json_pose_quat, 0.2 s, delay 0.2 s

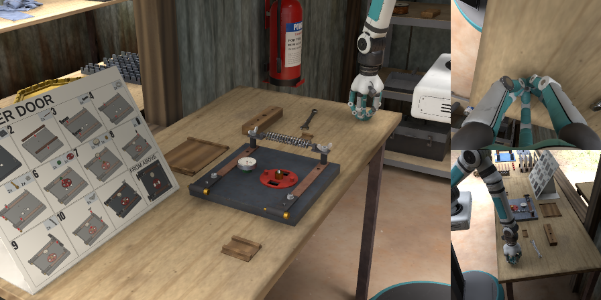R 391 -210 16, 0 0 -100, 88 -47 0, 13, tips 0 -9 146, 11 -3 147, 10 14 147, -11 15 147, -11 -4 147. Base. Camera -64 1421 704, 47 -76 -44, -86 -52 -3
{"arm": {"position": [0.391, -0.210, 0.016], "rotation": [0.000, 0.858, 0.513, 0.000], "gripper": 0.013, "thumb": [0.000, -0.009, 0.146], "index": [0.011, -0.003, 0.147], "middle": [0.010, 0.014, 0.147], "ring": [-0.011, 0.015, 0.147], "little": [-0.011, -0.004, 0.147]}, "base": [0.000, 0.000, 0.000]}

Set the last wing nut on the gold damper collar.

{"arm": {"position": [0.391, -0.209, 0.058], "rotation": [0.000, 0.856, 0.517, 0.000], "gripper": 0.000, "thumb": [0.000, -0.001, 0.142], "index": [-0.003, 0.001, 0.138], "middle": [0.001, 0.003, 0.139], "ring": [-0.002, 0.003, 0.139], "little": [0.003, 0.001, 0.139]}}
